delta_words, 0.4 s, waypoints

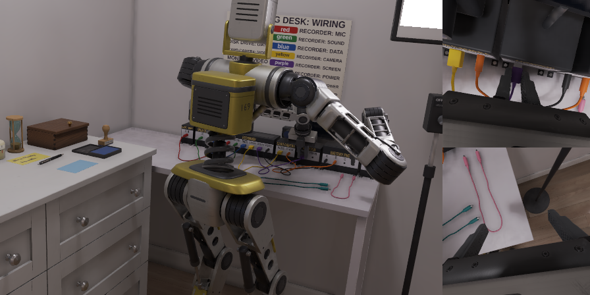R 552 463 1610, 22 88 42, 88 0 -47, 110. L 390 551 1994, 17 90 40, 92 0 -39, 18. Base. Camera 1346, 2 26 96, 100 -8 0

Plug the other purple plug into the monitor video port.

R right 0 L right 4 away 10 tipaway 0 close 18 B500500500
